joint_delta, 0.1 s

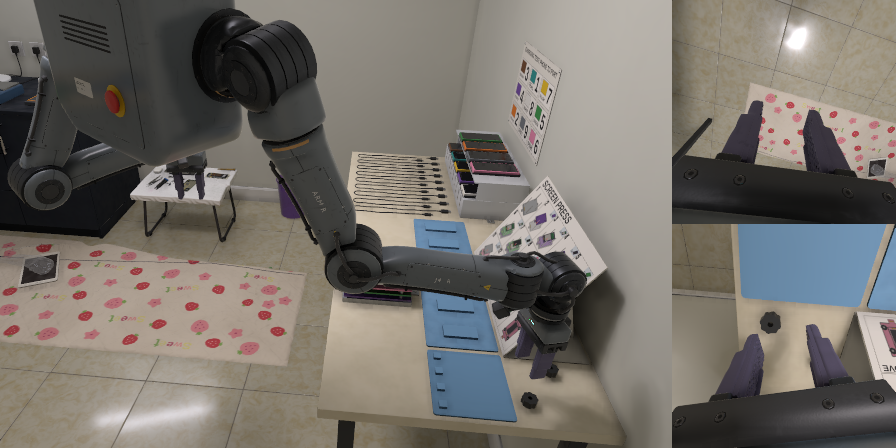R joints 11 14 51 73 -11 -91 -1, 354 -626 103, 0 0 -100, 64 77 0, 46. L joints -32 7 -1 134 29 -103 16, 244 292 188, 1 -1 -100, -65 76 -2, 44. Torso joints 612. Base. Camera -447 -761 828, 67 53 -52, 64 -77 3

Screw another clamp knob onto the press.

R504527512440467537450500 L500501500500500500501500
